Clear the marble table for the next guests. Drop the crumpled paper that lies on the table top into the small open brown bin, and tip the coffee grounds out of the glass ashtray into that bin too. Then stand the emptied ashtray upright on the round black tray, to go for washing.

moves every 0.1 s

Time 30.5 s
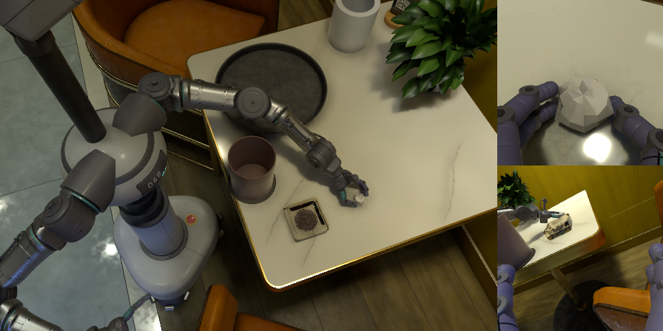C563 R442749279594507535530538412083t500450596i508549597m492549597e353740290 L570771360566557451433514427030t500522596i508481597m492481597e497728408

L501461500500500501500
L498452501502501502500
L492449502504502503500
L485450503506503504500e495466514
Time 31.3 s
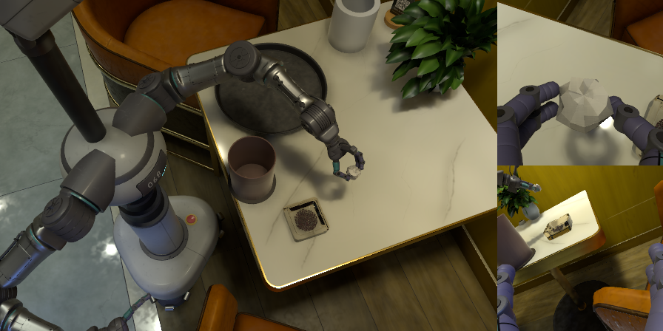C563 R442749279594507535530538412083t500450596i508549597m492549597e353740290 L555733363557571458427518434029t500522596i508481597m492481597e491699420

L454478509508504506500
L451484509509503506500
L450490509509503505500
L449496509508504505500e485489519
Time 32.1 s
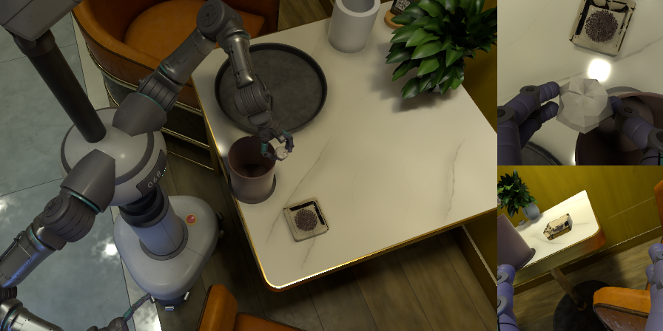C563 R442749279594507535530538412083t500450596i508549597m492549597e353740290 L511727372541587473418522447029t500522596i508482597m492481597e477686436

L459516508506502504500
L467516506e496500505
L479511503501501501500
L492505502
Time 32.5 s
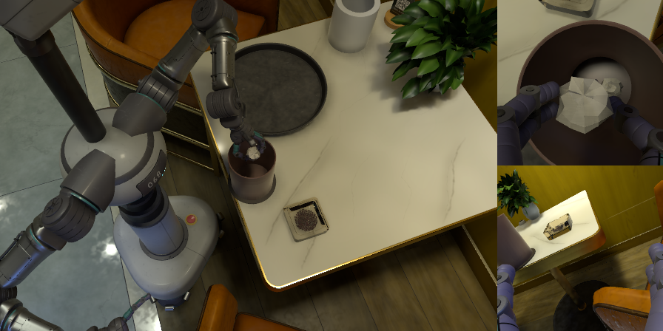C563 R442749279594507535530538412083t500450596i508549597m492549597e353740290 L497734375537590477416522450029t500522596i508482597m492481597e475686439

hold
hold
L500499499
Lt500499500i500501500m500501500
L500499500t500501500i500499500m500499500
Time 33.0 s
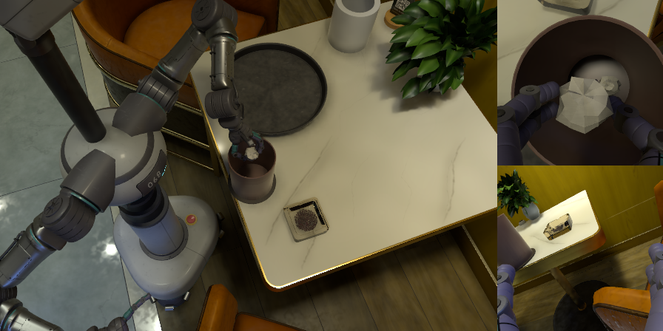C563 R442749279594507535530538412083t500450596i508549597m492549597e353740290 L496734374537590477416521450029t500522596i508482597m492481597e475686439

L500498500
L500497500t500501500i500499500m500499500
L500495500t500501500i500499500m500499500
L501493500t500502500i500498500m500498500
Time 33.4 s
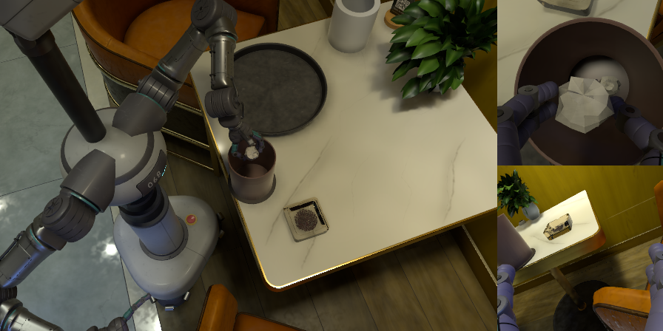C563 R442749279594507535530538412083t500450596i508549597m492549597e353740290 L496733375537590477416521450032t500523596i508480597m492480597e474685439

L507488496t500505500i500494500m500494500
L515483491498501501500t500505500i500493500m500493500
L522483486493502504500t500503500
L527486482488503506500
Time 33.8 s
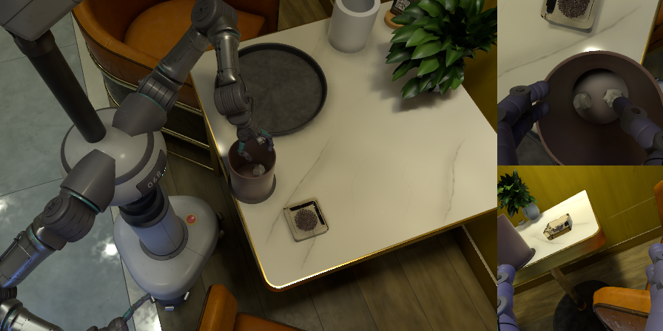C563 R442749279594507535530538412083t500450596i508549597m492549597e353740290 L502726371534590472415517450042t500528596i508475597m492474597e475685437

L530493479485504507500
L531500478485504507500
L533506477485504507500e521519487
L534512477485504508500e523524485
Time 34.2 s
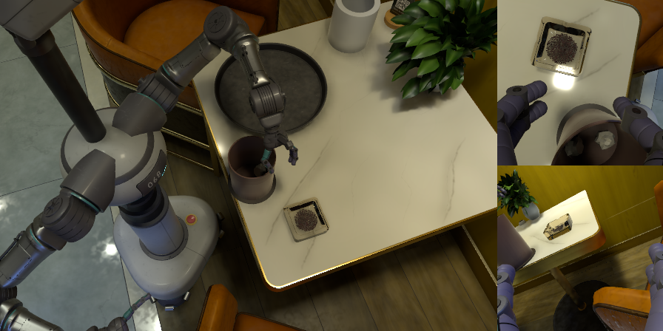C563 R442749279594507535530538412083t500450596i508549597m492549597e353740290 L514725362523585453411499453043t500528596i508473597m492473597e483691432

L534519479485504508500
L534524482485504507500
L534528486485503507500
L534532490485503507500
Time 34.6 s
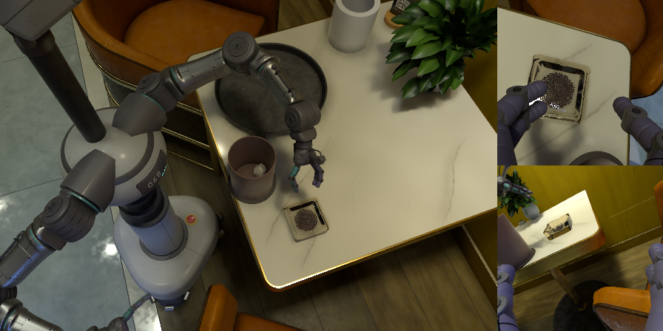C563 R442749279594507535530538412083t500450596i508549597m492549597e353740290 L531736352508573432411475463043t500528596i508473597m492473597e492704424

L531535496488503506500
L527536501491503504500
L521532505495502502500
L515525507
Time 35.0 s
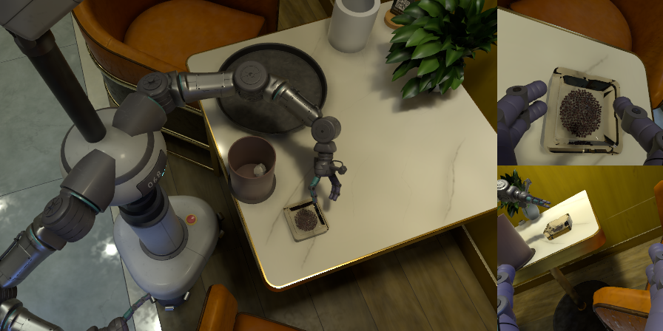C563 R442749279594507535530538412083t500450596i508549597m492549597e353740290 L542751351500563422411464471043t500528596i508473597m492473597e497719416

L508514505
hold
hold
hold
hold
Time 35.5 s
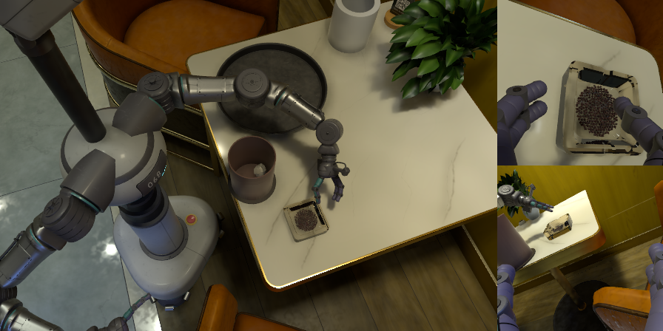C563 R442749279594507535530538412083t500450596i508549597m492549597e353740290 L544754352500563422411464471043t500528596i508473597m492473597e497721414

L498513497t500498500i500502500m500502500
L495526495t500495500i500505500m500505500
L495529494
L497525494499499500500t500495500i500505500m500505500
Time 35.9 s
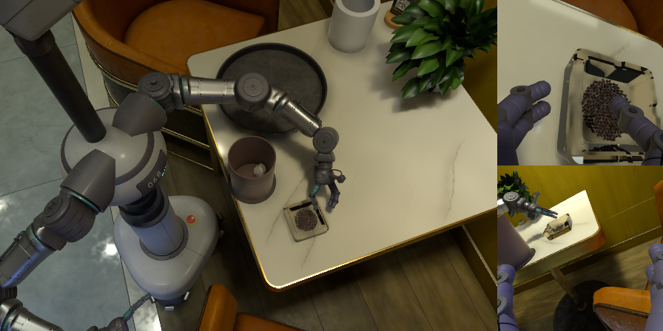C563 R442749279594507535530538412083t500450596i508549597m492549597e353740290 L543762351500563422411464471038t500525596i508476597m492476597e497726413

L499519494t500491498i500507499m500507499
L499512496500500500500t500499500i500501500m500501500
L499506498t500495499i500504499m500504499
Lt500502501i500499501m500499501
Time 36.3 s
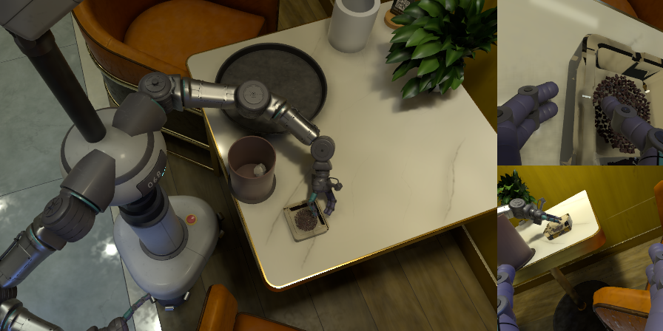C563 R442749279594507535530538412083t500450596i508549597m492549597e353740290 L543769349501562422412464471028t500520595i508481596m492480596e497729411

Lm500499500
hold
Lt500499500i500502500m500502500
Lt500495500i500506500m500505500
hold
Lt500495500i500506500m500505500
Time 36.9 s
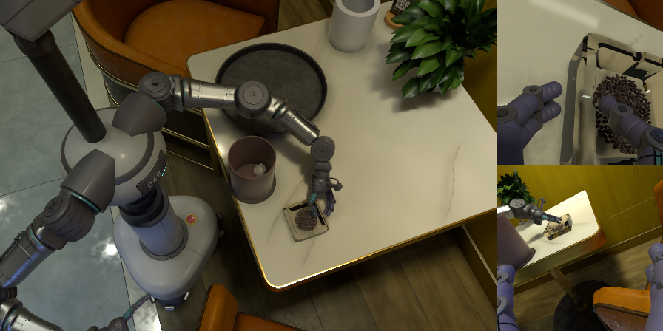C563 R442749279594507535530538412083t500450596i508549597m492549597e353740290 L542769349501562422412464471022t500517596i508484597m492483597e497729411

Lt500495500i500506500m500505500
Lt500495500i500506500m500505500
Lt500497500i500506500m500505500
Lt500501500i500506500m500505500
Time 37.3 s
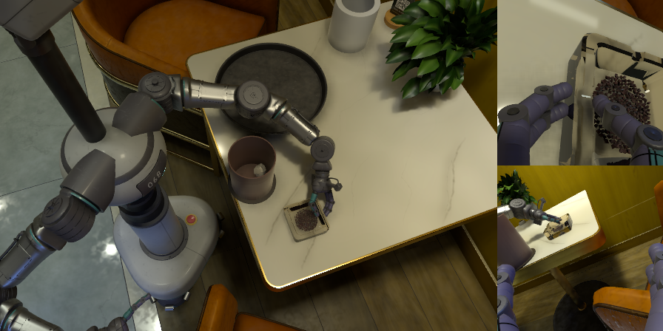C563 R442749279594507535530538412083t500450596i508549597m492549597e353740290 L542769349500562422412464471013t500513596i508490597m492488597e497729411

Li500506500m500503500
Li500506500m500499500
L500500499t500492497i500505497m500505498
Lt500479490i500514492m500515493
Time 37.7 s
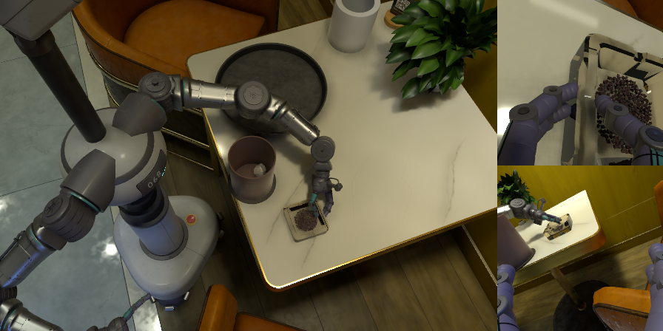C563 R442749279594507535530538412083t500450596i508549597m492549597e353740290 L543769349500562422412464471011t500514596i508494597m492490597e497729411

Lt500473484i500519488m500520490
L500499501i500519488m500519490
L500496501t500474484i500519488m500519490
L500486501i500520488
L499474500t500473482i500521487m500521488
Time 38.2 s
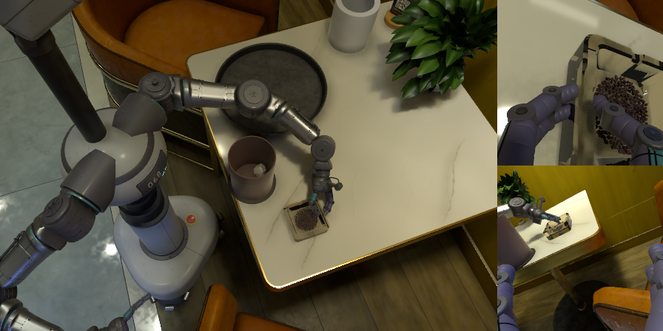C563 R442749279594507535530538412083t500450596i508549597m492549597e353740290 L543767349501563422412464470008t500512596i508495597m492491596e497728412

L498462501500502501500t500471478i500523484m500524485e501483506
L497452503500505502500t500470476i500524483m500525484
L495448504500508502500
L493447505500510502500
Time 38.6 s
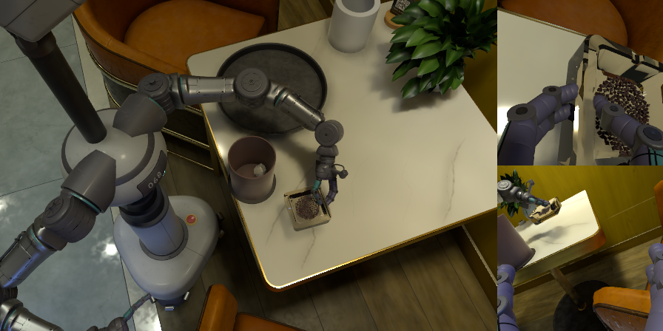C563 R442749279594507535530538412083t500450596i508549597m492549597e353741290 L541748350494563422410463477008t500512595i508495597m492491596e497719413

L490448508499511499500
L486451510498512496500
L483457512497511492500
L483463512495510489500
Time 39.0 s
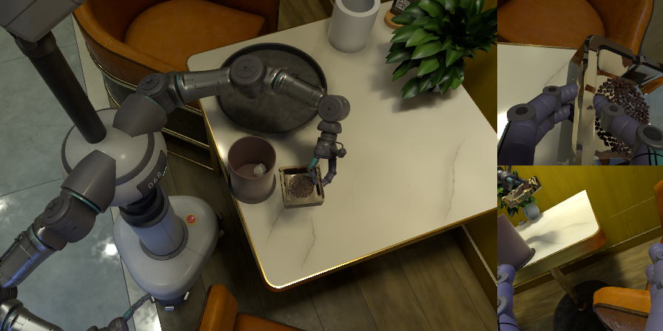C563 R442749279594507535530538412083t500450596i508549597m492549597e353741290 L535727354485562423405469493008t500512595i508495597m492491596e495709416

L483469512494510487500e495492526
L483476512493509486500
L484482511492507485500
L485485510492506485500
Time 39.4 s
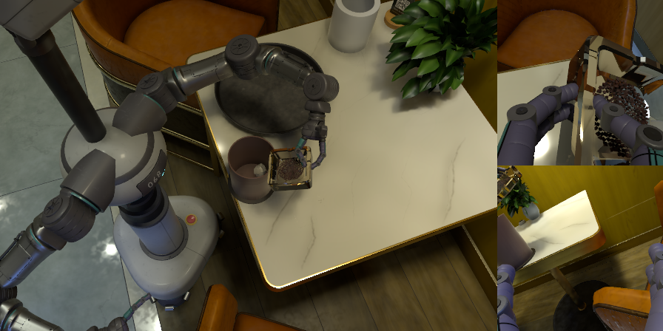C563 R442749279594507535530538412083t500450596i508549597m492549597e353740290 L529717358487557419401488507008t500512595i508495597m492491596e492706428

L486488510492506486500
L487491510491506487500
L488493509490506487500
L488495509490505487500
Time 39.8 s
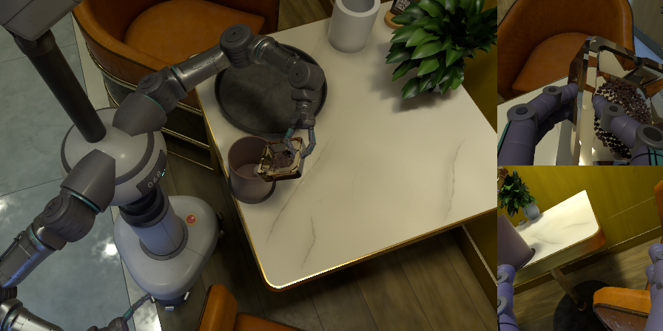C563 R442749279594507535530538412083t500450596i508549597m492549597e353740290 L523712363492547412402514517008t500512595i508495597m492491596e489709438

L489497508491503488500
L492498507492501490500
L495499504495500494500
hold
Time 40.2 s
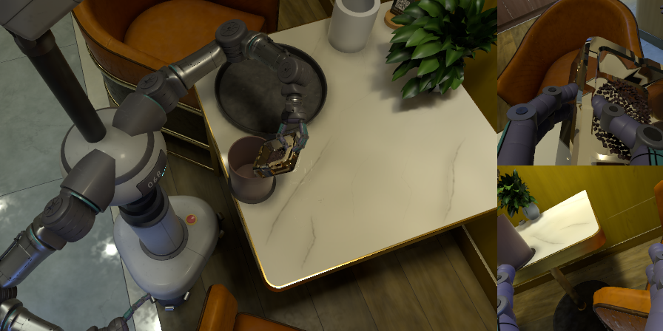C563 R442749279594507535530538412083t500450596i508549597m492549597e353740290 L519711366496538407406531517008t500511595i508495597m492491596e485712445

L500499500t500471478m500526484
hold
hold
hold
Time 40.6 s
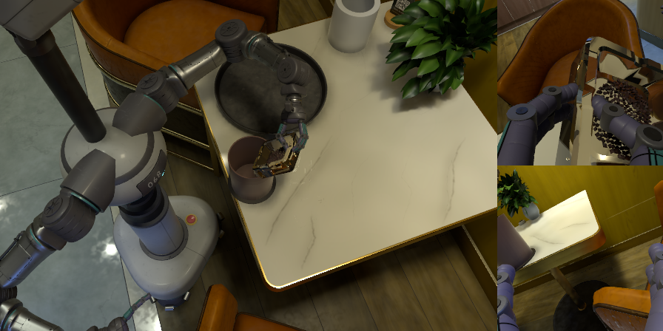C563 R442749279594507535530538412083t500450596i508549597m492549597e353740290 L519711366496538407406531517008t500511595i508495597m492491596e485712445

hold
hold
hold
L496497501496502495500
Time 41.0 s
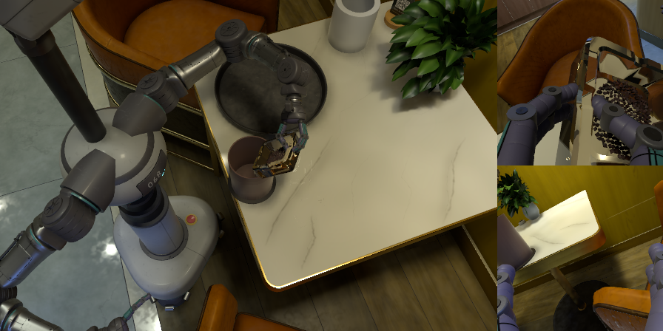C563 R442749279594507535530538412083t500450596i508549597m492549597e353740290 L519711366496538407406531517008t500511595i508495597m492491596e485712445

L491496503491503490500
L489496504489504488500
L489496504488504488500
L490498504488504488500
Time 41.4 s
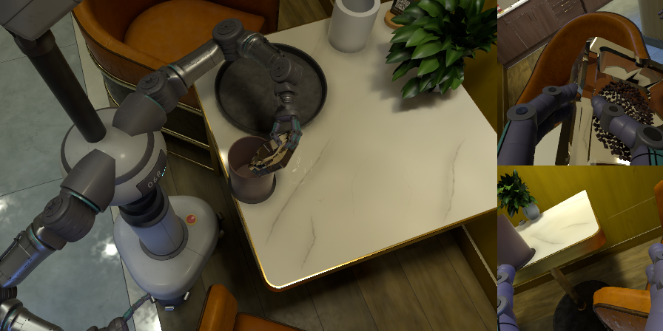C563 R442749279594507535530538412083t500450596i508549597m492549597e353740290 L515710367496523403414549515007t500511595i508495597m492491596e483716449

L490498505488504487500
L489499506487504488500
L489500506487505488500
L490500506487505488500
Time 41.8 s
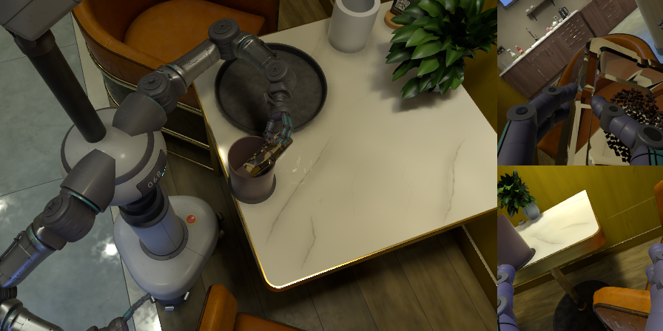C563 R442749279594507535530538412083t500450596i508549597m492549597e353740290 L511709369493507401425565510007t500511595i508495597m492491596e479720454

L490501507487504488500
L490502507487504489500t500471479i500525482m500526483
L491502507486505489500
L491502507486505488500
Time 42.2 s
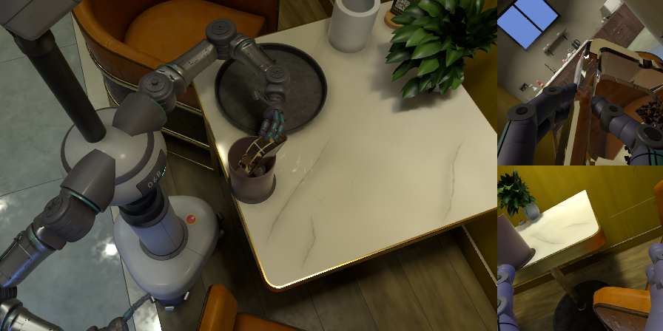C563 R442749279594507535530538412083t500450596i508549597m492549597e353740290 L506710372485487402439580499007t500511595i508495597m492491596e477723456

L492501507486505489500
L493501507486505489500
L493501507485504489500
L493501507485504490500
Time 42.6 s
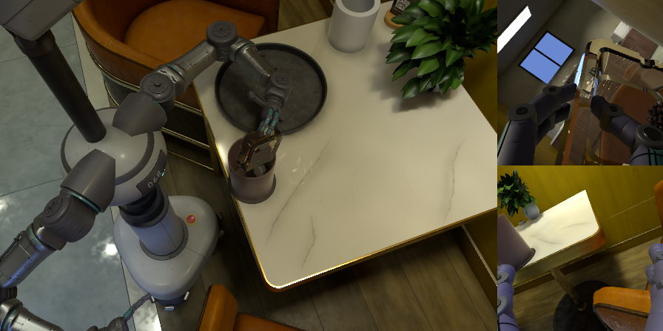C563 R442749279594507535530538412083t500450596i508549597m492549597e353740290 L503711376474469408453587484007t500511595i508494597m492491596e476725456

L493501507486505490500
L494502507485505490500
L494503507485504490500
L494503507485504490500
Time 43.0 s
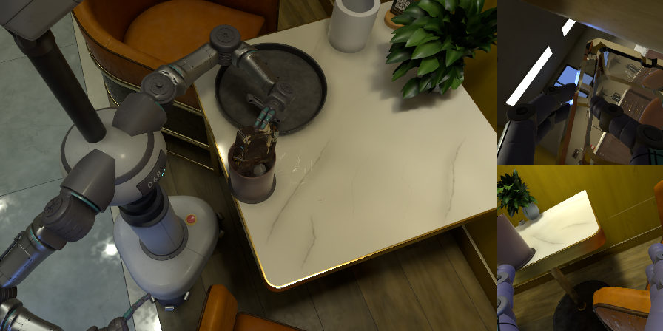C563 R442749279594507535530538412083t500450596i508549597m492549597e353740290 L500712379463455419464588467007t500511595i508494597m492491596e478727455

L495503507485504490500e506512492
L496504507485504491500t500472480i500527480m500526482e506513492
L496504508484504492500e506509492
L496504508484504491500
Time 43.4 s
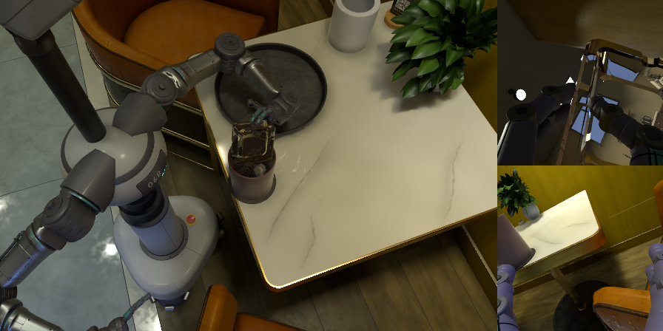C563 R442749279594507535530538412083t500450596i508549597m492549597e353740290 L498714383451443434474582449007t500511594i508494597m492491596e481732451

L496505507484504491500
L496506507484504492500
L497506506485503493500t500473482i500527479
L498506505487502494500
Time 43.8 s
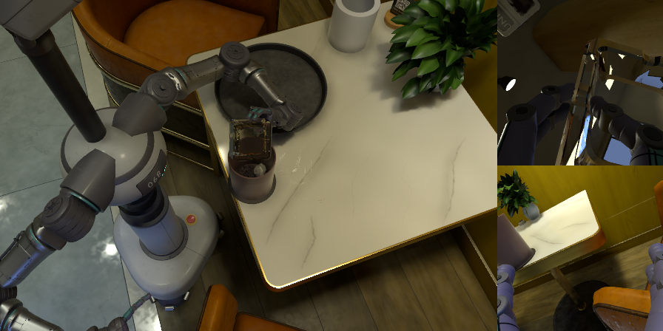C563 R442749279594507535530538412083t500450596i508549597m492549597e353740290 L496717387440436451480571432007t500510594i508493597m492491596e483736447

L499505505489502495500
L499502503493502497500
hold
hold
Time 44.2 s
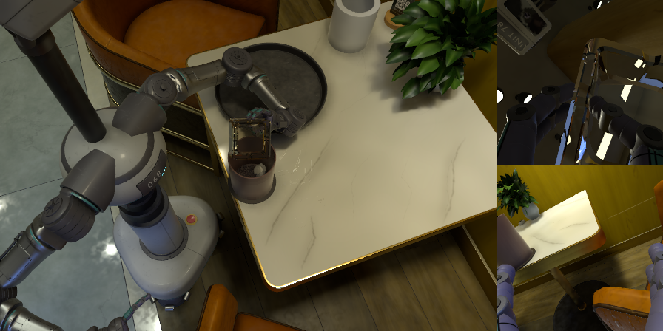C563 R442749279594507535530538412083t500450596i508549597m492549597e353740290 L496718388436435460481564426007t500510594i508493597m492491596e485738444

hold
hold
L502496498504504502500i500528478
L505493495509508504500
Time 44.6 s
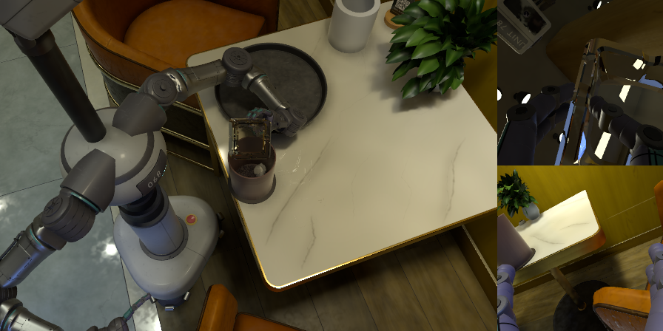C563 R442749279594507535530538412083t500450596i508549597m492549597e353740290 L496718388436435459479566428007t500510594i508493597m492491596e485737444

L506491493512507505500
L505490492515505505500
L503489492517503506500
L503489492517501506500
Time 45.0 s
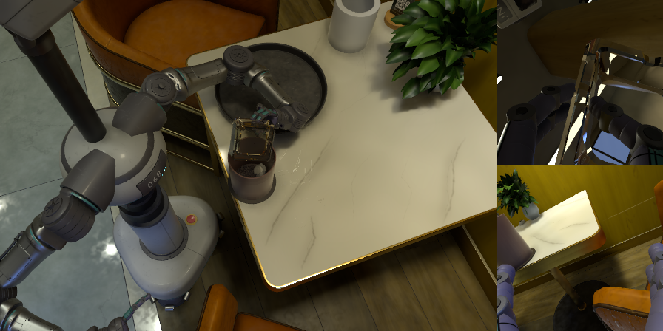C563 R442749279594507535530538412083t500450596i508549597m492549597e353740290 L499714384437440450468578447007t500510594i508493597m492491596e486734444

L503490491516499506500
L502490491516497506500
L502491492516496506500
L503492492516495506500t500474483i500528477m500526481
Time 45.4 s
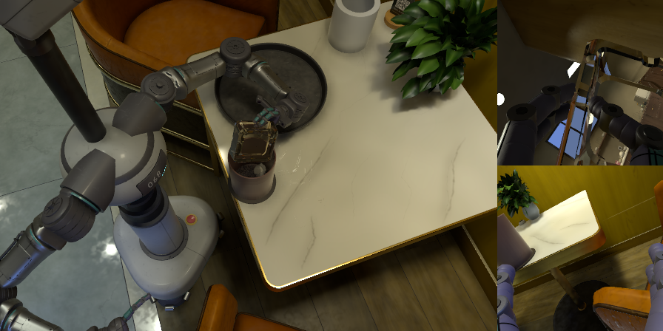C563 R442749279594507535530538412083t500450596i508549597m492549597e353740290 L500710380444450434462586467007t500510594i508494597m492491596e484730448

L503492492516493507500
L503493493515492507500
L503494493514492507500
L503495493514492507500
